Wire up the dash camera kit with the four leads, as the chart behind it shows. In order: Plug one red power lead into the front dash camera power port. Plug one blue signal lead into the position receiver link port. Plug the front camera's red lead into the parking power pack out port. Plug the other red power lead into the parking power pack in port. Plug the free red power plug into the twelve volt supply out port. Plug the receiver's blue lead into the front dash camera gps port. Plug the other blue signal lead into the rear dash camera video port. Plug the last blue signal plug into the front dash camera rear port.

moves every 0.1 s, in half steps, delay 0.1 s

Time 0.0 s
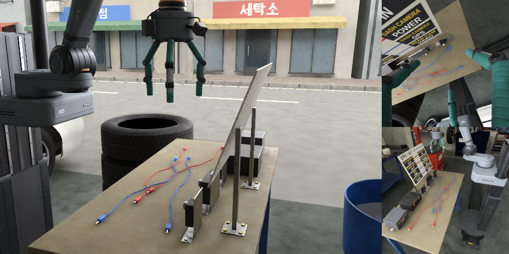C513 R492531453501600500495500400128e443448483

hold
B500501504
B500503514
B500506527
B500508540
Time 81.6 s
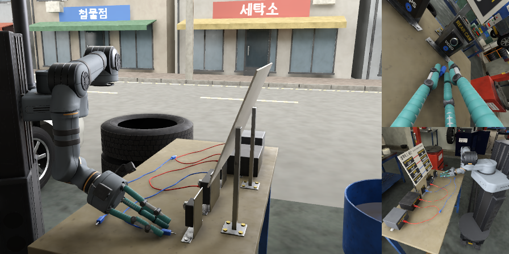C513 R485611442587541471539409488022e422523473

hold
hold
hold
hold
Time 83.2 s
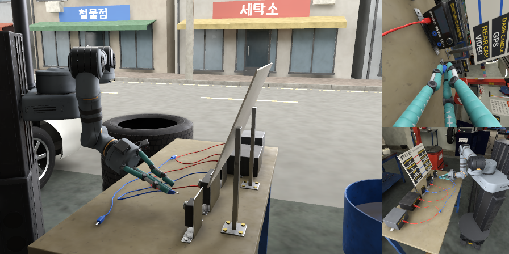C513 R487600476581538455552418524014e430514496

R538526536482500506500
R536518512
R524510500498500500500
hold
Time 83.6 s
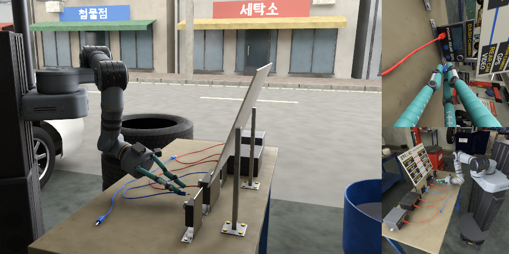C513 R495605484579534450555424535014e444523506

hold
hold
R516500496
R530500490
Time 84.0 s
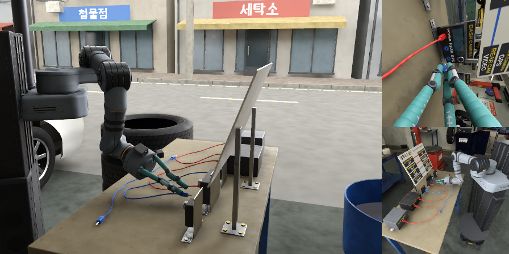C513 R496605484579534450555424535014e445524507

R530500490
R522500492
R516500494
R516498494500500498500
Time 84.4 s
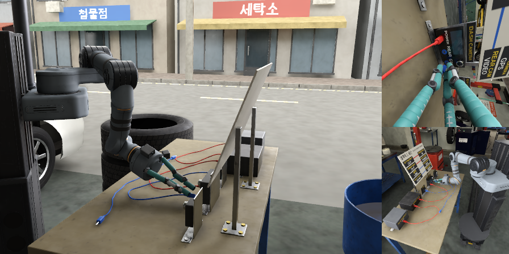C513 R502606482579534450555424535014e450523509

R518500494
R522500492
R528500492
R530500490
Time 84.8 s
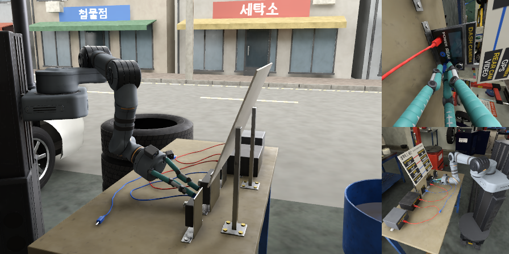C513 R505605482579534450554423534014e452523510

hold
hold
R510500498
R500500500
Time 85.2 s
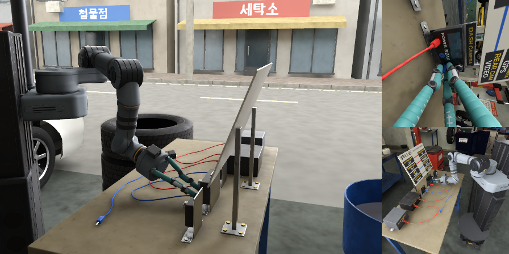C513 R506606481579535449555424533014e454522511

R498500502
hold
R498498502
hold
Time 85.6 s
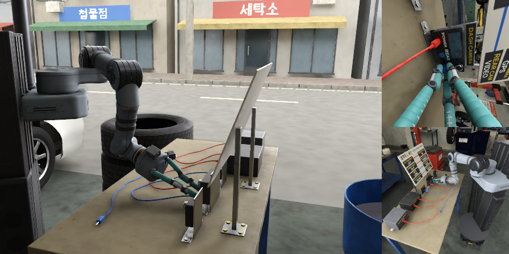C513 R506606481580534450554423534014e453523510

R498498502500500500514
hold
R500500500
hold
